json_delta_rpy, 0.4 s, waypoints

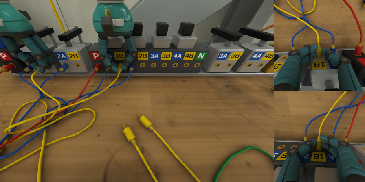R 463 54 52, 0 0 -100, -10 100 0, 7, tips 0 -14 145, 12 10 146, -12 11 146. L 465 301 53, -1 1 -100, 10 99 1, 7, tips 0 12 144, 12 -11 146, -12 -13 146. Base. Head 0 43. Camera 191 0 203, 73 0 -68, 0 -100 0

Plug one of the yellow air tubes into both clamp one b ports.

{"right": {"position": {"x": 1.0, "y": -0.1, "z": 1.1}, "grip": 0.00, "thumb": {"thumb_x": 0.0, "thumb_y": 27.0, "thumb_z": -14.8}, "index": {"index_x": 0.0, "index_y": -19.8, "index_z": -9.8}, "middle": {"middle_x": 0.0, "middle_y": -22.7, "middle_z": -10.9}}, "left": {"position": {"x": -0.6, "y": -0.7, "z": 0.7}, "rotation": {"roll": 0.0, "pitch": -0.1, "yaw": -0.1}, "grip": 0.00, "thumb": {"thumb_x": 0.0, "thumb_y": -26.5, "thumb_z": -15.8}, "index": {"index_x": 0.0, "index_y": 20.9, "index_z": -10.4}, "middle": {"middle_x": 0.0, "middle_y": 22.3, "middle_z": -10.9}}, "head": {"pan": 0.1, "tilt": -0.1}}
